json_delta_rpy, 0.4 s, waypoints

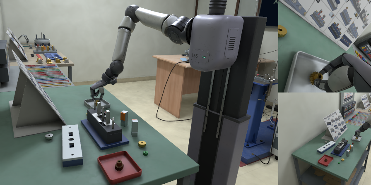R 358 -424 29, 0 0 -100, 78 -63 0, 5, tips 13 25 104, 13 49 105, 5 37 60, -8 34 53. Base. Camera 886 547 436, -61 -73 -31, -78 63 5

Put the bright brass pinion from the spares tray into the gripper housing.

{"arm": {"position": {"x": 8.2, "y": 17.7, "z": 52.2}, "rotation": {"roll": 0.1, "pitch": 0.0, "yaw": 2.0}, "grip": 0.00, "thumb": {"thumb_x": 0.9, "thumb_y": 12.8, "thumb_z": -3.8}, "index": {"index_x": 1.7, "index_y": -10.6, "index_z": -4.0}, "middle": {"middle_x": 0.0, "middle_y": 0.0, "middle_z": -3.6}, "ring": {"ring_x": 0.0, "ring_y": 0.0, "ring_z": -2.8}}}
